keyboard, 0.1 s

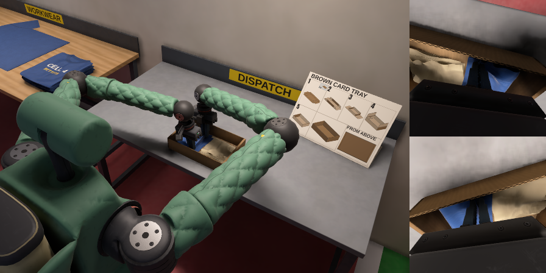R 22 1023 1202, 4 99 -16, 82 -13 -56, 7. L -38 1024 1109, 16 99 1, -82 13 56, 3. Base. Camera 1054, 1 65 76, 100 -2 0

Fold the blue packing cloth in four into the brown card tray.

R> d1 f1 x1 L> f1 x3
